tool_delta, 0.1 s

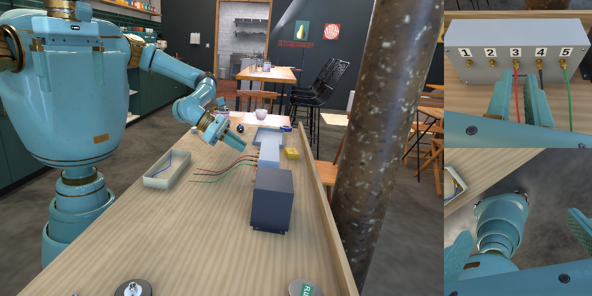R -304 94 599, 0 100 0, -50 0 -87, 110. L 79 303 839, 86 48 -16, -29 20 -94, 15. Base. Camera 1255, 2 35 94, 100 -5 0

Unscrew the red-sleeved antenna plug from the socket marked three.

R500500500 L495498529523508523500 B500500500
